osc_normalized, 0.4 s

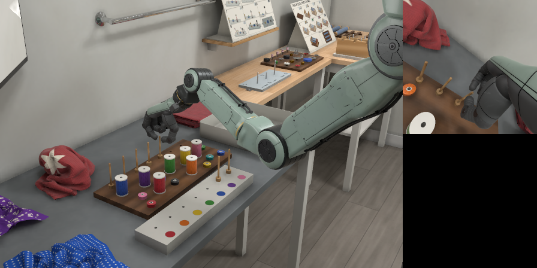R 792 174 74, 5 2 -100, 89 45 6, 6, tips 22 38 128, 24 75 131, 8 53 89, -14 48 80. Base. Camera -435 684 701, 80 -43 -41, -47 -88 1

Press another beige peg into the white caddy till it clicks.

[-0.005, 0.001, 0.000, 0.000, 0.000, 0.000, 0.99, 0.000, 0.025, 0.000, 0.007, -0.042, 0.001, 0.000, 0.000, 0.000, 0.000, 0.000, 0.000, 0.000, 0.000, 0.000]
